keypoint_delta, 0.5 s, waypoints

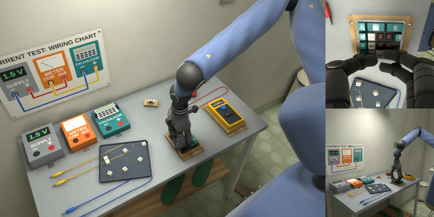R 63 907 661, -1 100 0, 47 0 -88, 5, tips 0 -16 159, 15 15 161, -15 9 159. Camera 954, 0 74 68, 100 -1 0

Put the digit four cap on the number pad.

R500505500497499504502499495t500497500i500503500m500504500
